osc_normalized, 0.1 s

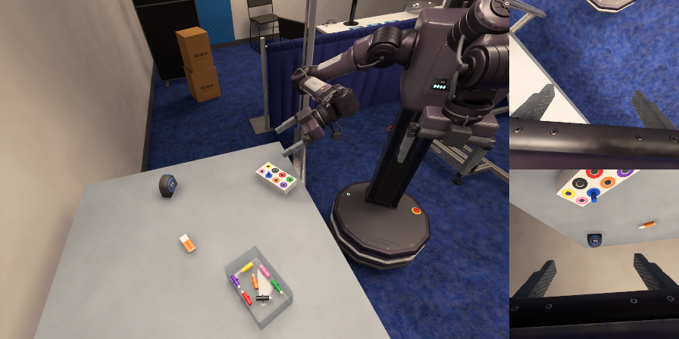R 429 -456 177, 40 -75 -53, 88 47 0, 110. L 506 -85 263, 0 0 -100, 0 100 0, 110. Camera 1008 -267 653, -63 -33 -70, -39 92 -7

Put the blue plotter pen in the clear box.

[-0.003, -0.003, -0.054, 0.000, 0.000, 0.000, -1.00, -0.001, -0.002, -0.053, 0.000, 0.000, 0.000, -1.00]
